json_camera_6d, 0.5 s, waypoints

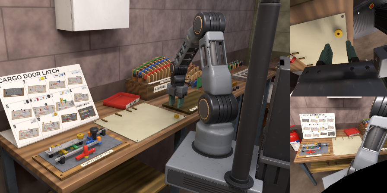R 159 37 1367, -3 95 33, 75 24 -62, 40. Base. Camera 562, 3 -94 -33
{"arm": {"position": [0.159, 0.037, 1.367], "rotation": [0.661, -0.224, 0.716, 0.750, 0.238, -0.618], "gripper": 0.040}, "base": [0.000, 0.000, 0.000]}

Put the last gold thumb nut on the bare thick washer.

{"arm": {"position": [0.167, 0.068, 1.385], "rotation": [0.662, -0.229, 0.714, 0.749, 0.238, -0.619], "gripper": 0.040}, "base": [0.000, 0.000, 0.000]}
